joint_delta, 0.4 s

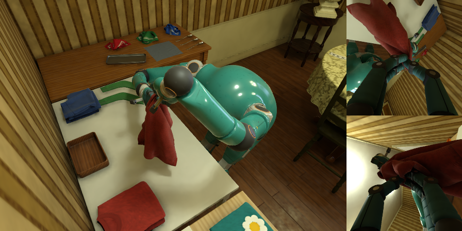R joints 88 61 -36 120 -15 5 -76, 491 37 361, 18 91 37, 7 36 -93, 0, tips 0 -8 146, 12 5 147, -12 5 148. L joints 146 58 -50 54 -49 112 -3, 499 104 463, -12 -67 -73, 47 -69 56, 0, tips 0 6 145, 12 -1 146, -12 -5 147. Torso joints 315. Base. Camera 764 636 958, -36 -61 -71, -86 51 -1

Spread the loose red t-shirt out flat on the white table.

R543571466536570443582500t500532479i500476486m500474485 L490523500543497472535500t500472482i500520487m500526485 B500500500
